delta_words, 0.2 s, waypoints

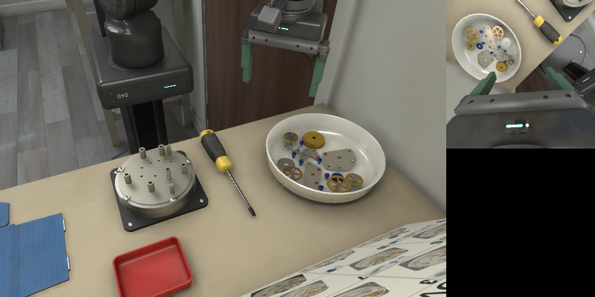R 102 333 525, 0 100 0, -93 0 37, 110. Camera 485, 0 69 73, 100 -1 0

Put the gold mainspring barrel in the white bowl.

R left 46 up 20 near 1 tipaway 0 open 1
